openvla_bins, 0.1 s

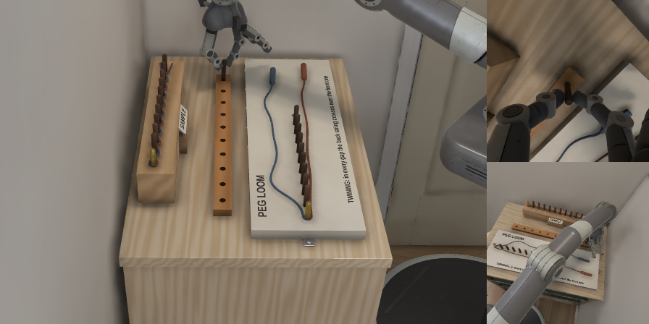R -53 -272 1923, -2 78 62, 81 -35 48, 10, tips 0 -17 176, 30 124 157, 0 17 178, -30 124 157. Base. Camera 1862, 2 -78 -62

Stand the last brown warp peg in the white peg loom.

128 128 128 128 128 128 0 128 128 128 128 128 128 128 127 127 128 128 128 128 128 128
